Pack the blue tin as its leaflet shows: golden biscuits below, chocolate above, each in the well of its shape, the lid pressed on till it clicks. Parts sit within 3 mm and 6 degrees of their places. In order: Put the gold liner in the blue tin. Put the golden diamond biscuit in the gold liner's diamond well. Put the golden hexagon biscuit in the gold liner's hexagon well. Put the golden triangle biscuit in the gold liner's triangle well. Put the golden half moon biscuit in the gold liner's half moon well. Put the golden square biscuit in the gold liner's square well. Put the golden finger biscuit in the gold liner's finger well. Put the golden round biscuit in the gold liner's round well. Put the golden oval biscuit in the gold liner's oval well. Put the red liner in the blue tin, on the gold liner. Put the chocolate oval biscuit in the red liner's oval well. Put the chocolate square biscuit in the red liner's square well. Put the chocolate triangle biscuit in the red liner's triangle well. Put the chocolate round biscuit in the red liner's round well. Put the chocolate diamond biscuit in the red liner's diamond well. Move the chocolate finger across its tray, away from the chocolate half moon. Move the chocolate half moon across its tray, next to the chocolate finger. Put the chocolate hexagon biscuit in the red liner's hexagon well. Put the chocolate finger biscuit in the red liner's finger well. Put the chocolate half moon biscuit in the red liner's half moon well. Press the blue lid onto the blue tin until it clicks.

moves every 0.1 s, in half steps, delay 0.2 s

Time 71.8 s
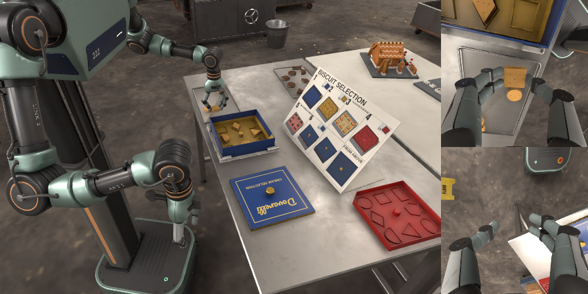C541 R474664355500600500517500598050t500466645i512533646m488533646e397625357 L487690535498600500408498461032t500525645i512476646m488476647e413619557

L529502412492514523500
L518530439495510515500
L508550466497506508500
L499552487
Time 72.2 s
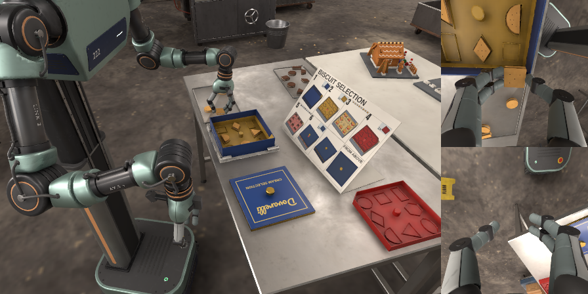C541 R474664354500600500517500598050t500466645i512533646m488533646e397625357 L493685518482598495406481471032t500525645i512476646m488476647e426629536

L497540499
L497522503
L499506503
hold
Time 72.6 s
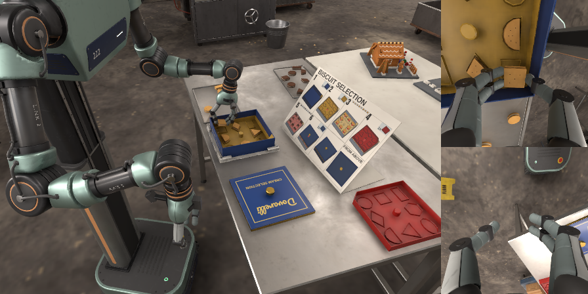C541 R474664354500600500517500598050t500466645i512533646m488533646e397625357 L494695513478597494406477474032t500525645i512476646m488476647e429631528

hold
hold
L498498501
hold
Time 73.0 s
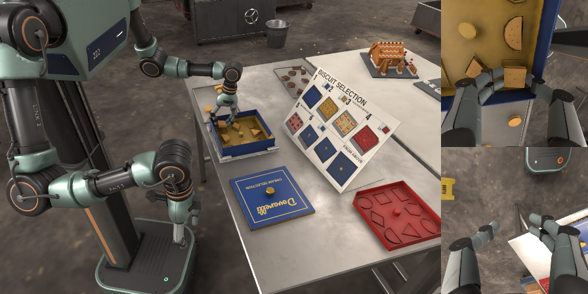C541 R474664354500600500517500598050t500466645i512533646m488533646e397625357 L494696513478597494406478474032t500525645i512476646m488476647e429631528

L499500503
hold
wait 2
L498508501
L498520501503502501500
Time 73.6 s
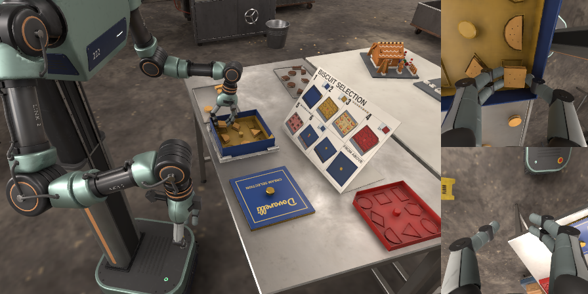C541 R474664354500600500517500598050t500466645i512533646m488533646e397625357 L494696513478597494406478474032t500525645i512476646m488476647e429631528

L500522500
L499516498
L500510500502500499500
L498504501t500496499i500503499m500503499
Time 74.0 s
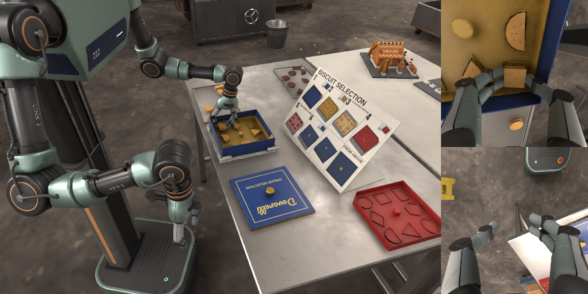C541 R474664354500600500517500598050t500466645i512533646m488533646e397625357 L495700513478597495406477474032t500525645i512476646m488476647e430632527

L498500501t500499500i500501500m500501500
Lt500501500i500499500m500499500
Lt500502500i500498500m500498500
Lt500502500i500498500m500498500
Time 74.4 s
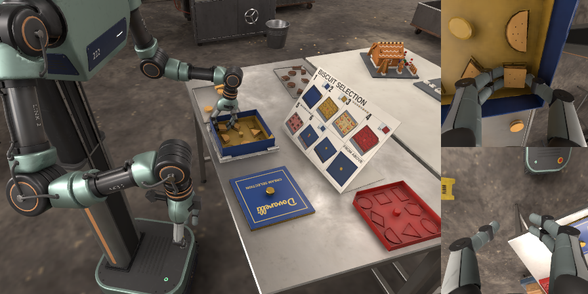C541 R474664354500600500517500598050t500466645i512533646m488533646e397625357 L495702513478597496406478474033t500526646i512476646m488476647e430632526

Li500498500m500498500
Lt500503500i500496500m500496500
L498494501t500503500i500497500m500497500
L498488501t500504500
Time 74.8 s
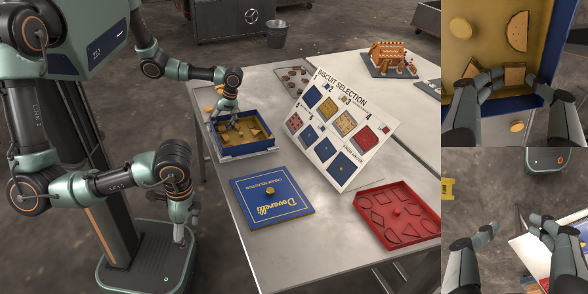C541 R474664354500600500517500598050t500466645i512533646m488533646e397625357 L495702513478597496406478474037t500528646i512473647m488473647e430632526

L498468501
L499444503
L498430512500494500500t500499500m500499500
L497430525502488499500t500496500i500504500m500505500
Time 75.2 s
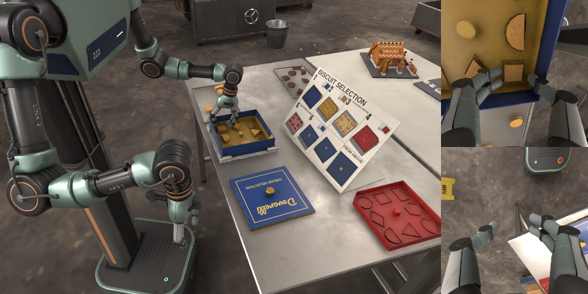C541 R474664354500600500517500598050t500466645i512533646m488533646e397625357 L495696513478597496406478474044t500531646i512471647m488471647e429632527

L495450556507470497500t500495500i500505500
L493476587510454498500t500495500i500505500m500505500
L491490603512446497500t500495500i500505500m500504500
L491496610511442495500t500498500i500502500
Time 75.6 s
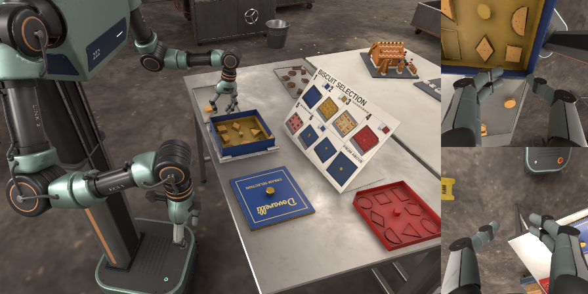C541 R474664354500600500517500598050t500466645i512533646m488533646e397625357 L494684521480598497411481459036t500528645i512474647m488474647e428629536

L490502608510442494500t500495499i500504499m500505499
L492506605510442494500t500498500i500501500m500502500
L492514605510442494500t500495499i500504499m500503499
L492520605508444494500t500501500i500500501m500499500
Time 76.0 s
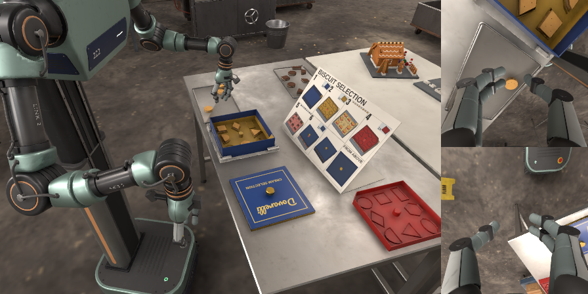C541 R474664355500600500517500598050t500466645i512533646m488533646e397625357 L493684545485599497436488424028t500523645i512478646m488479646e425618559

L491524603508444492500t500501500
L490526606508442492500
L489522604506444493500i500499500
L492518605506444493500
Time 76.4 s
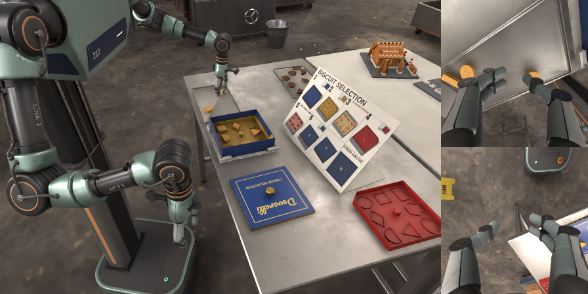C541 R474664354500600500517500598050t500466645i512533646m488533646e397625357 L492689568490600498474496404027t500523645i512478647m488479646e423605573

L491512603506444493500
L491506603506442493500
L491504594504448494500
L493506583504454494500
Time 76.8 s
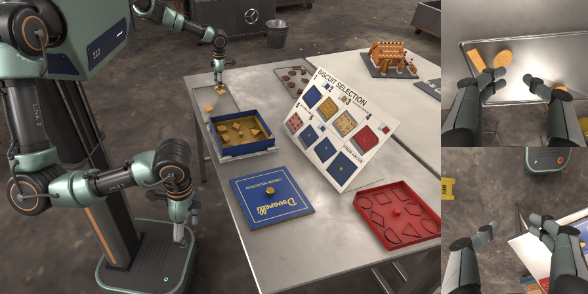C541 R474664355500600500517500598050t500466645i512533646m488533646e397625357 L490693591495600499517500401028t500523645i512478647m488478646e423598578

L493512557502468495500
L495516535501480497500
L496510512502492499500
L497502503502498499500
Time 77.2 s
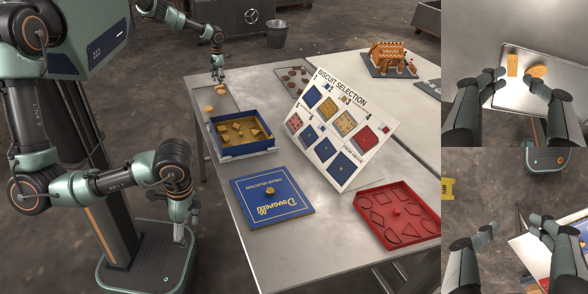C541 R474664355500600500517500598050t500466645i512533646m488533646e397625357 L489696607499600499546500411028t500523645i512478647m488478646e427597578

L497498499
hold
hold
hold
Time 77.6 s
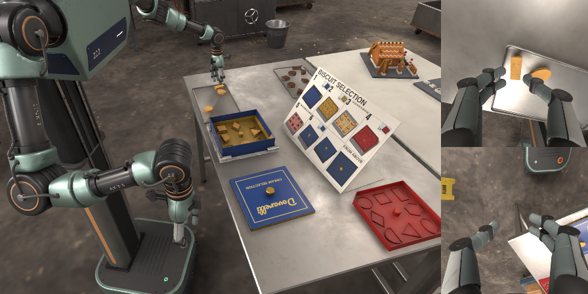C541 R474664355500600500517500598050t500466645i512533646m488533646e397625357 L489697608500600500548500412028t500523645i512478647m488478646e428599577

L498496496
hold
hold
hold
L499514498
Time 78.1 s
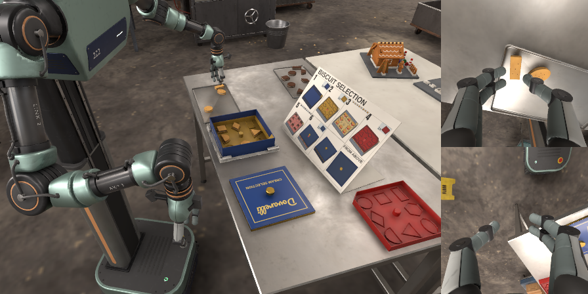C541 R474664355500600500517500598050t500466645i512533646m488533646e397625357 L489697608500600500548500412028t500523645i512478647m488478646e427599577

L500532500
L499534498
L499524498
L498516496
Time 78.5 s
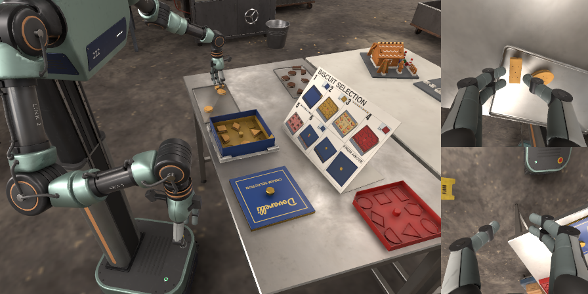C541 R474664355500600500517500598050t500466645i512533646m488533646e397625357 L489701608500600499548500412028t500523645i512478647m488478646e430602574

L497508499
hold
hold
L497500499t500497501i500502501m500503501
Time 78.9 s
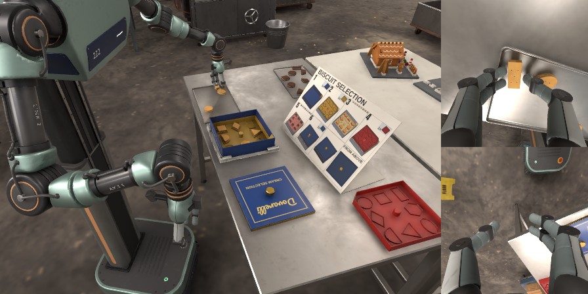C541 R474664354500600500517500598050t500466645i512533646m488533646e397625357 L489704608500600500548500412026t500523645i512480646m488478646e432605571

Lt500496501i500503501m500504501
Lt500496500i500504500m500505500
Lt500494500i500505500m500506500
Lt500498499i500501499m500502499
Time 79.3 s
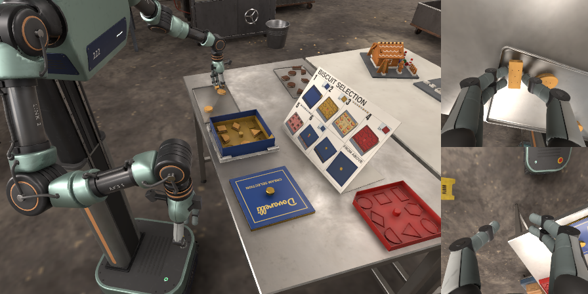C541 R474664355500600500517500598050t500466645i512533646m488533646e397625357 L489705608500600500548500412022t500520646i512482647m488481647e432605571

Lt500495498i500503499m500503499
Lt500494497i500504498m500504498
L497490499
L496480500i500505499
L496474500
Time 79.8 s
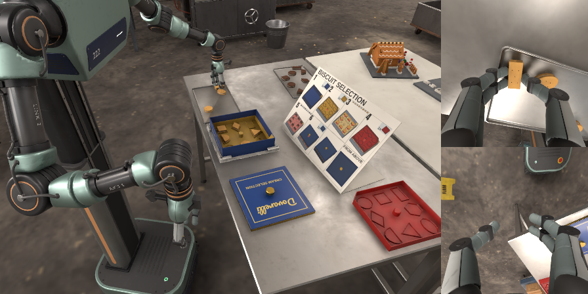C541 R474664355500600500517500598050t500466645i512533646m488533646e397625357 L489705608500600500548500412019t500519645i512483646m488483647e432605571

L492476497
L480486489
L466492481
L460496477
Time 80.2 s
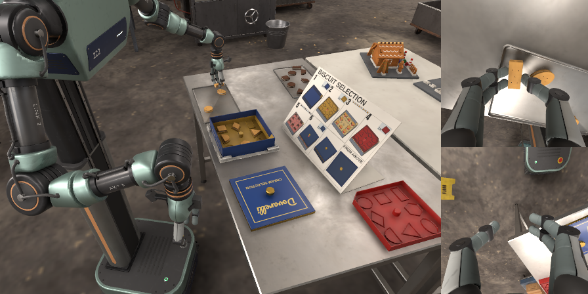C541 R474664355500600500517500598050t500466645i512533646m488533646e397625357 L489701608500600500548500412018t500518645i512483647m488483647e429602575

L460498477
L463498479
L464498480
L477506486
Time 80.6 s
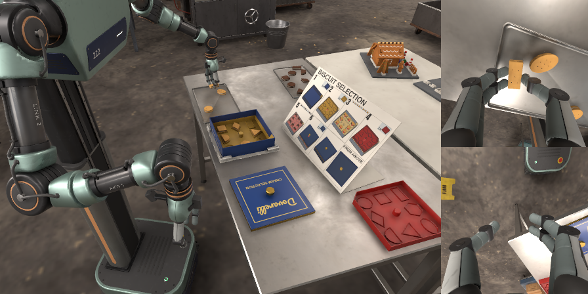C541 R474664355500600500517500598050t500466645i512533646m488533646e397625357 L481700603500600500548500412018t500518645i512483647m488483647e420596579

L488514492
L494520496
L495518498t500496499i500504499m500503499
Lt500499500i500501500m500501500
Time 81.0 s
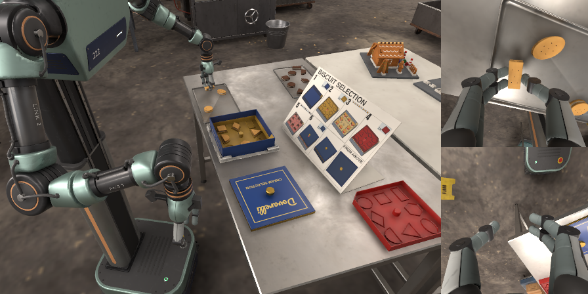C541 R474664355500600500517500598050t500466645i512533646m488533646e397625357 L476702600500600500548500412018t500518645i512483647m488483647e417594580

L497500499t500501500i500499500m500499500
Lt500502500i500498500m500498500
Lt500503500i500496500m500496500
Lt500504500i500496500m500496500
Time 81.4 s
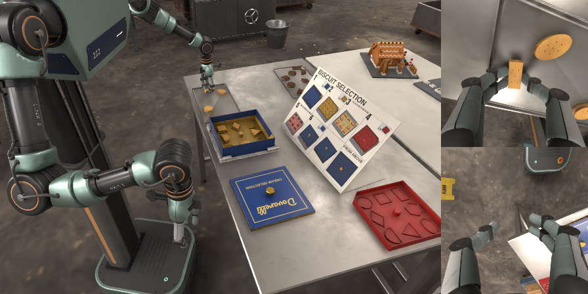C541 R474664355500600500517500598050t500466645i512533646m488533646e397625357 L476705600500600500548500412020t500519646i512483647m488482647e417597579

Lt500502500i500496500
Lt500501500
L497494499
L498478501t500501500
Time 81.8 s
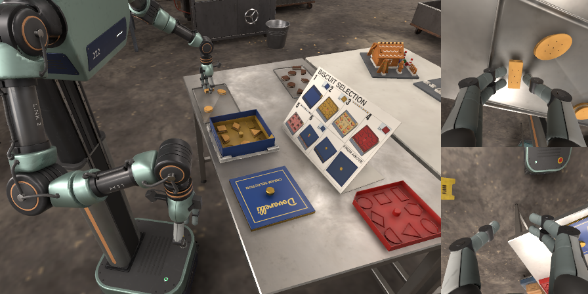C541 R474664355500600500517500598050t500466645i512533646m488533646e397625357 L476705600500600500548500412027t500523646i512479647m488478647e417597579

L500460500i500499500m500499500
L501458502
L503468501t500501500
hold
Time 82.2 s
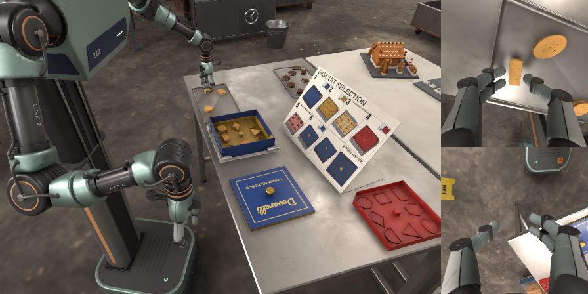C541 R474664355500600500517500598050t500466645i512533646m488533646e397625357 L476701600500600500548500412029t500524646i512477647m488478647e417592582

L500494500
hold
hold
L496514500502502499500
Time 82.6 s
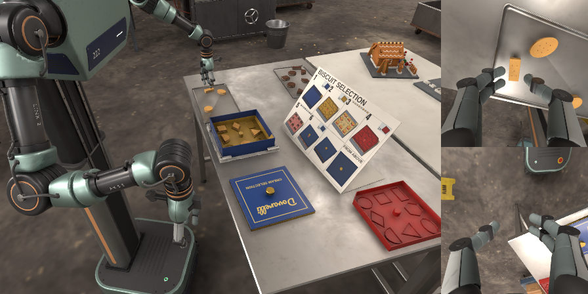C541 R474664355500600500517500598050t500466645i512533646m488533646e397625357 L477697601500600500548500412031t500525646i512477647m488477647e417588584

L496530500502504499500
L497532499
L497526499500502500500
L497518499
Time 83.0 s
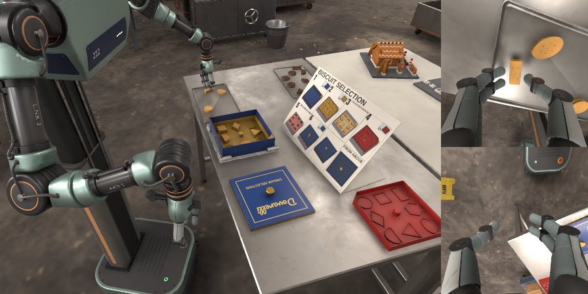C541 R474664355500600500517500598050t500466645i512533646m488533646e397625357 L476701601500600500546500411031t500525646i512477647m488477647e417592582

L497508499t500496500i500505500m500505500
L497502499t500490500i500506500
Lt500495500i500506500m500506500
Lt500495500i500506500m500506500
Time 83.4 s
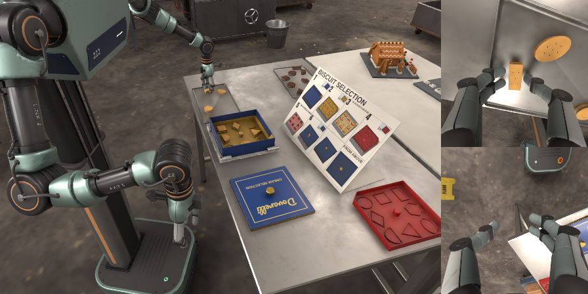C541 R474664355500600500517500598050t500466645i512533646m488533646e397625357 L476705601500600500546500411027t500523646i512479647m488479647e417597578

Lt500499499i500502499m500501499
Lt500495498i500503498m500502498
Lt500493497i500504498m500503498
Lt500493498
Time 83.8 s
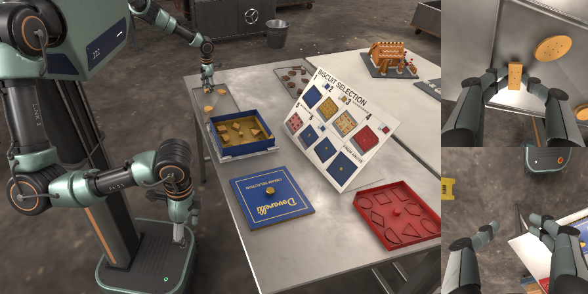C541 R474664355500600500517500598050t500466645i512533646m488533646e397625357 L476705601500600500546500411020t500519646i512482647m488482647e417598578

hold
L497494499m500504499
L499486498
L501466497500502500500
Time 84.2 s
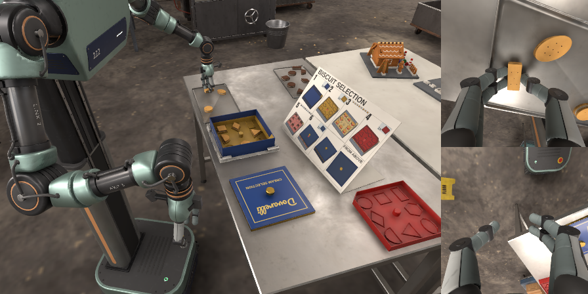C541 R474664355500600500517500598050t500466645i512533646m488533646e397625357 L476705601500600500546500411018t500517645i512482647m488482646e417598578

L504448490499508498500
L519450462501524497500
L536462431503540497500
L548474413505552496500
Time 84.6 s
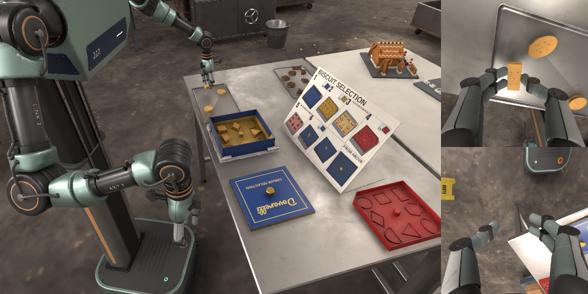C541 R474664355500600500517500598050t500466645i512533646m488533646e397625357 L477697599500600501541500409018t500517645i512482647m488482646e417590583

L553482409504558494500
L554482406504560494500
L552478407507558495500
L552472407508558494500
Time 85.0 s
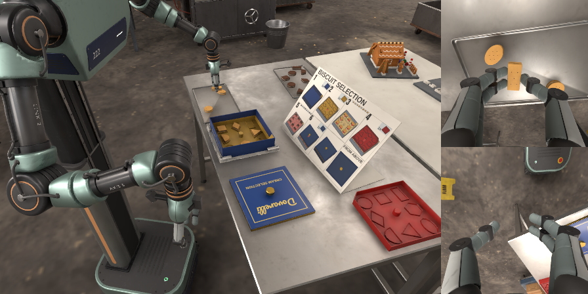C541 R474664355500600500517500598050t500466645i512533646m488533646e397625357 L489692581505600503502503400018t500517645i512482647m488482646e418591582

L551470410509558496500
L552472407509558496500
L554476406509558496500
L554484406510558498500
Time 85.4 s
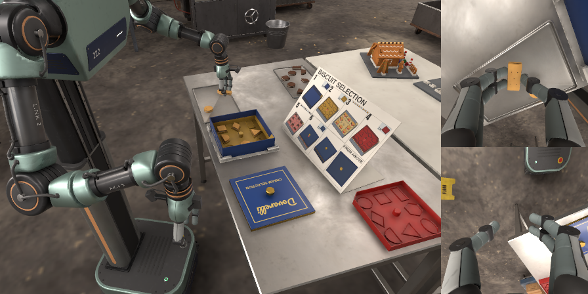C541 R474664355500600500517500598050t500466645i512533646m488533646e397625357 L501687561510599506460509409018t500517645i512482647m488482646e419604573

L555490404513560499500
L553496404513560499500
L553498404513558499500
L548504413513554499500
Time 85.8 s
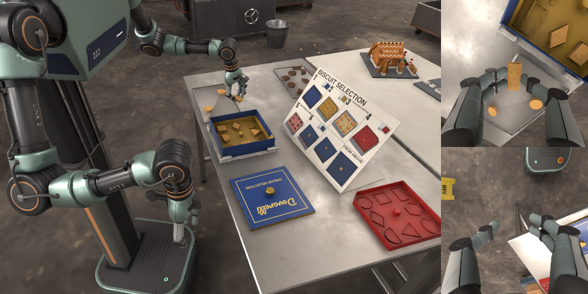C541 R474664355500600500517500598050t500466645i512533646m488533646e397625357 L513684540514599509425517436018t500517645i512482647m488482646e426621554

L540512429512546497500
L527532450508532499500
L513550473504518500500
L505552491502508499500
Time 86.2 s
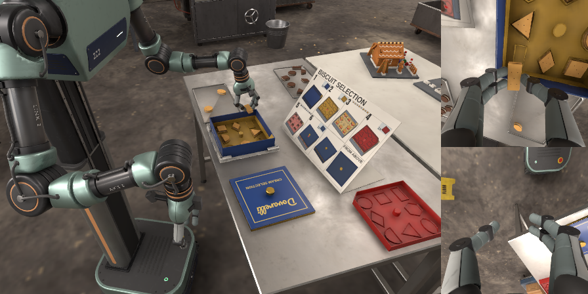C541 R474664354500600500517500598050t500466645i512533646m488533646e397625357 L524686523519598511407521469018t500517645i512482647m488482646e433630531

L500542500
L496522502
hold
L498498501
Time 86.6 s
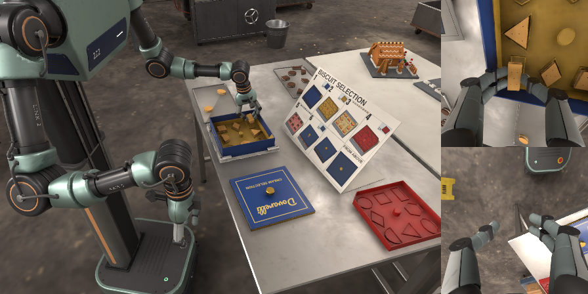C541 R474664354500600500517500598050t500466645i512533646m488533646e397625357 L525696521519598512406521475018t500517645i512482647m488482646e435631525

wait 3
L499498503
L499500503
L499500503
hold
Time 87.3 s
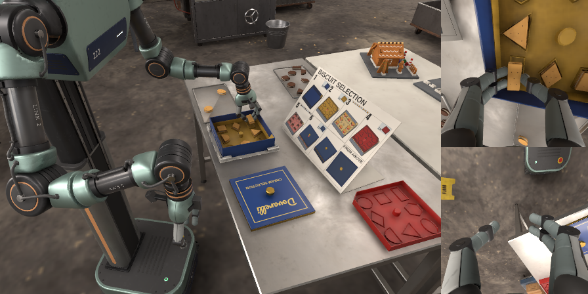C541 R474664354500600500517500598050t500466645i512533646m488533646e397625357 L525697521519597512406522475018t500517645i512482647m488482646e435631525

hold
hold
L498510501504500500500
L496520500507498501500
L496520500
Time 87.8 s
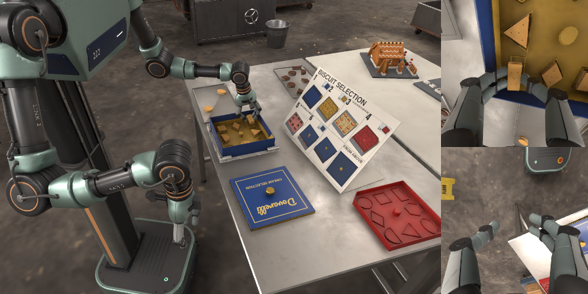C541 R474664354500600500517500598050t500466645i512533646m488533646e397625357 L525697521519597512406522475018t500517645i512482647m488482646e435631525

L497516499502500499500
L498510501502500499500
L498504501t500496498i500503499m500503499
Lt500499500i500501500m500501500
